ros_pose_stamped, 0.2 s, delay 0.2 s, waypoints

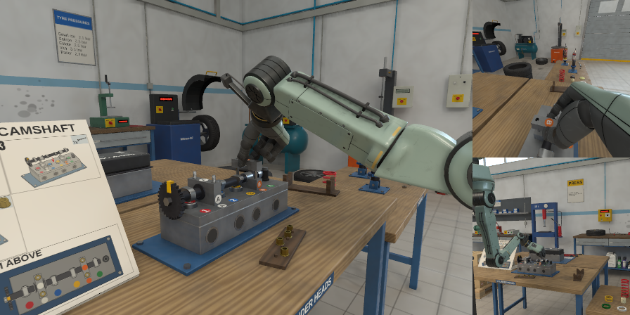R 620 71 1005, 56 16 -82, 28 -96 0, 6, tips 19 38 148, 21 73 150, 8 54 76, -14 52 67. Camera 11 483 1138, 84 -52 -17, -53 -85 -1
pose: {position: {x: 0.6200, y: 0.0713, z: 1.0046}, orientation: {x: -0.943, y: -0.136, z: -0.301, w: 0.044}}
gripper: {position: 0.0063}
thumb: {thumb_x: 0.0190, thumb_y: 0.0383, thumb_z: 0.1484}
index: {index_x: 0.0210, index_y: 0.0734, index_z: 0.1501}
middle: {middle_x: 0.0085, middle_y: 0.0541, middle_z: 0.0756}
ring: {ring_x: -0.0136, ring_y: 0.0519, ring_z: 0.0672}

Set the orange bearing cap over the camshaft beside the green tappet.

pose: {position: {x: 0.6197, y: 0.0710, z: 0.9897}, orientation: {x: -0.942, y: -0.141, z: -0.301, w: 0.045}}
gripper: {position: 0.0000}
thumb: {thumb_x: 0.0212, thumb_y: 0.0564, thumb_z: 0.1428}
index: {index_x: 0.0237, index_y: 0.0560, index_z: 0.1440}
middle: {middle_x: 0.0085, middle_y: 0.0541, middle_z: 0.0755}
ring: {ring_x: -0.0136, ring_y: 0.0510, ring_z: 0.0680}
